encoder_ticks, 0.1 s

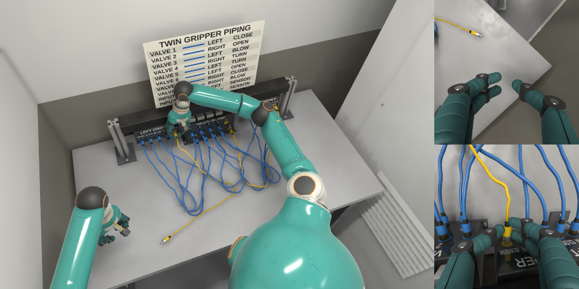R joints 95 64 -49 76 89 -95 -23, 620 -264 134, 11 16 -98, 54 82 20, 5, tips 0 -11 145, 12 10 146, -12 12 147. L joints 123 67 -77 99 108 -96 -30, 503 176 202, 1 0 -100, 0 100 0, 15, tips 0 17 146, 12 -16 146, -12 -15 147. Torso joints 407. Base. Camera 86 278 1128, 31 -49 -82, -83 -56 2
3133,2771,1490,2909,3061,968,1783,5,0,-11,145,12,10,146,-12,12,147,3445,2815,1175,3169,3277,954,1704,15,0,17,146,12,-16,146,-12,-15,147,407,0,0,2048

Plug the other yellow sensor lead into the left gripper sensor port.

3134,2770,1489,2899,3056,970,1776,0,0,7,136,12,-4,140,-12,-3,140,3445,2813,1175,3167,3276,954,1703,15,0,17,146,12,-17,147,-12,-15,147,407,0,0,2048
